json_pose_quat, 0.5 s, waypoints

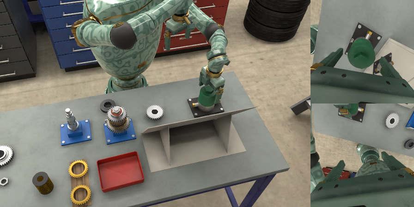R 345 51 274, 0 0 -100, 0 -100 0, 110. L 550 65 104, -1 0 -100, 98 -22 -1, 110. Base. Camera 1036 -706 1105, -46 42 -78, 66 75 1
{"right": {"position": [0.345, 0.051, 0.274], "rotation": [0.000, 1.000, 0.000, -0.001], "gripper": 0.110}, "left": {"position": [0.550, 0.065, 0.104], "rotation": [0.003, -0.781, -0.625, 0.003], "gripper": 0.110}, "base": [0.000, 0.000, 0.000]}

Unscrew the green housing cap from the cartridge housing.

{"right": {"position": [0.344, 0.052, 0.274], "rotation": [0.000, 1.000, 0.000, 0.000]}, "left": {"position": [0.548, 0.064, 0.082], "rotation": [0.002, -0.780, -0.626, 0.002]}}
